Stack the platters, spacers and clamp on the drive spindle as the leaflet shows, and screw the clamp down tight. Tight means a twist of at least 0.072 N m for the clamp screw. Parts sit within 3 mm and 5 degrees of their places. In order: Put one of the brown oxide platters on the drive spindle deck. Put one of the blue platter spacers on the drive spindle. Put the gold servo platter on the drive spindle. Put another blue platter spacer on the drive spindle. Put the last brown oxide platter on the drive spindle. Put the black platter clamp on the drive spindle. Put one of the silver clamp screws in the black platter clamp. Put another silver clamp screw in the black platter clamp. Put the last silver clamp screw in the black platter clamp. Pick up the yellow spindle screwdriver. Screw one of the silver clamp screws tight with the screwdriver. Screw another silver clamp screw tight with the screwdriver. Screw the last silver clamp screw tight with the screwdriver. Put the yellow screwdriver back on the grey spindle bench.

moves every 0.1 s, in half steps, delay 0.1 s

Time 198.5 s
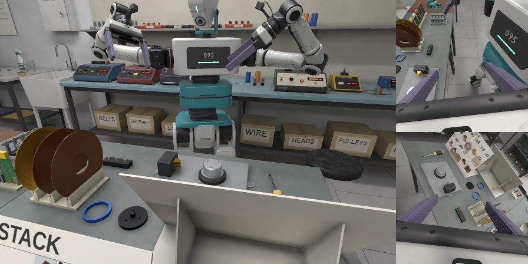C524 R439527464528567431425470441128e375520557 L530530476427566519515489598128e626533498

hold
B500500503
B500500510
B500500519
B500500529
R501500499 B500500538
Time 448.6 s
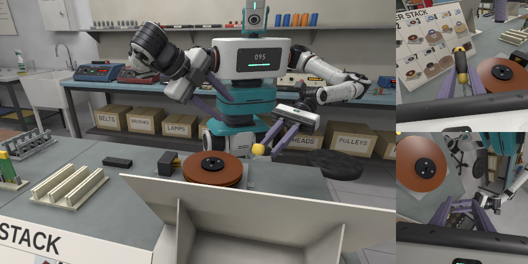C524 R520551398566567535553427543052e456526444 L548579385433544441432494573030e656552469

L519538474519470488500e466506485
L516542482516470488500
L516542488513468488500
L514542492513468488500
L513542496512468489500
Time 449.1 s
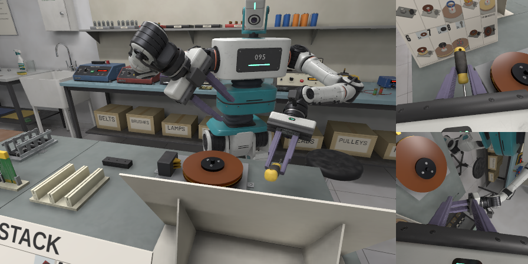C524 R520551398566567535553427542052e456526444 L553591379458561433413493549030e646554465

L516544499512468489500
L516544499512466489500
L517546498510466490500
L518550496510468490500
L516548496510476493500
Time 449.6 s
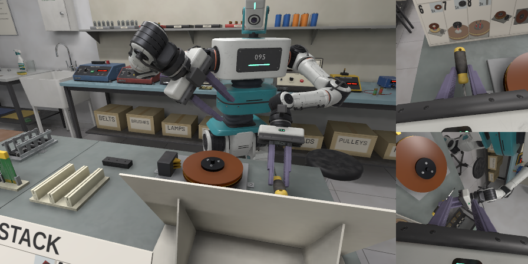C524 R520551398566567534553427543052e456526444 L558603378486571431402499518030e633557462

L510542499506486497500
L504530499501494499500
L500514500
hold
hold
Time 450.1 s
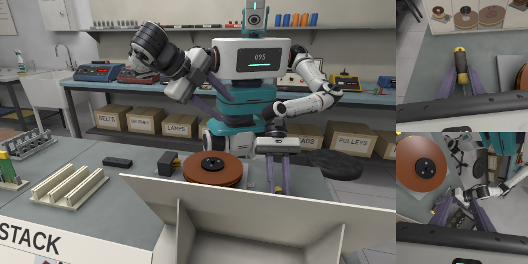C524 R520551398566567534553427543052e456526444 L559612378495574433400501509030e627560462

hold
L501508499
L503514500
L501514501
L500508500500500500526
hold
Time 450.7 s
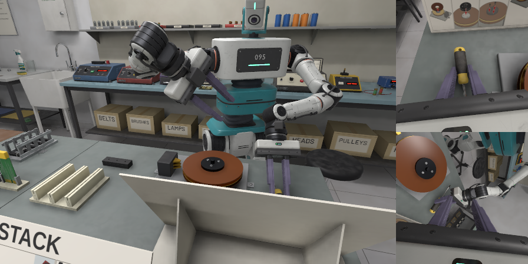C524 R520551398566567534553427542052e456526444 L560614378495574433400501509030e627561463

hold
hold
hold
hold
L500482503
L501460510
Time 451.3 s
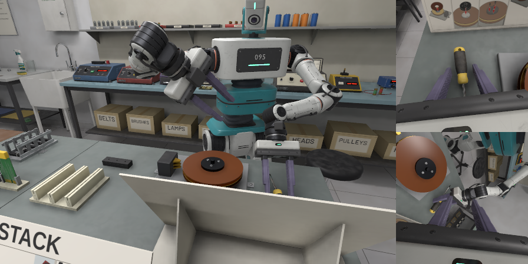C524 R520551398566567534553427542052e456526444 L560614378495574433400501509056e627561463

L508436523
L512422536
L522420549e543466495
L526426556
L522444549
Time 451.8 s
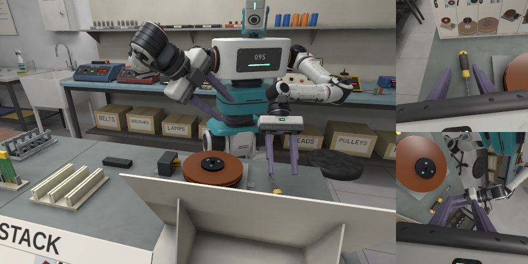C524 R520551398566567535553426542052e456526444 L563595387494574433400500509056e634554461

L515464533
L507484516
hold
hold
hold
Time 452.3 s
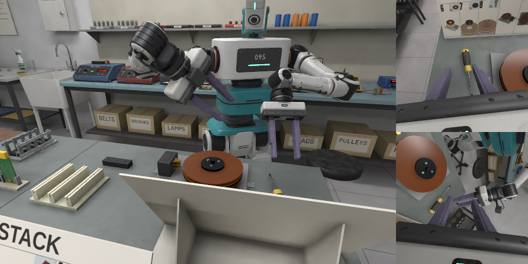C524 R520551398566567535553426542052e456526444 L566588393494574433400500509056e640551462

hold
hold
hold
hold
hold
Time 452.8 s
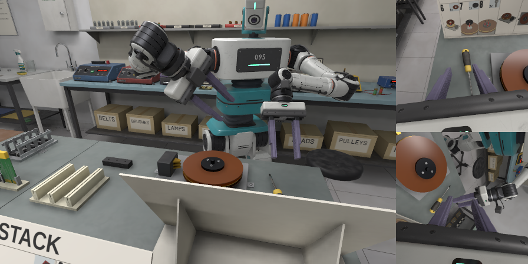C524 R520551398566567534553427542052e456526444 L566588393495574433400501509056e640551462

done
